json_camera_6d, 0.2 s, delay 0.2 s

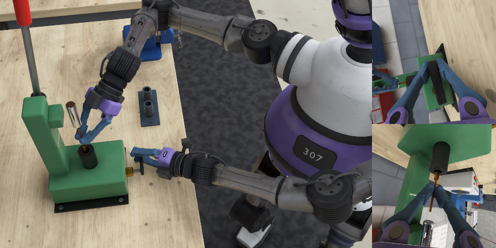R -256 34 1088, -50 85 15, 73 51 -45, 3. L -135 87 1227, -89 -17 43, 27 57 78, 12. Camera 1057, -2 -62 -78
{"right": {"position": [-0.256, 0.034, 1.088], "rotation": [0.464, 0.117, 0.878, 0.730, 0.512, -0.453], "gripper": 0.003}, "left": {"position": [-0.135, 0.087, 1.227], "rotation": [0.375, -0.805, 0.460, 0.272, 0.570, 0.776], "gripper": 0.012}}

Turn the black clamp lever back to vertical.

{"right": {"position": [-0.253, 0.047, 1.102], "rotation": [0.473, 0.094, 0.876, 0.729, 0.516, -0.449], "gripper": 0.000}, "left": {"position": [-0.123, 0.088, 1.223], "rotation": [0.389, -0.800, 0.458, 0.267, 0.573, 0.775], "gripper": 0.000}}
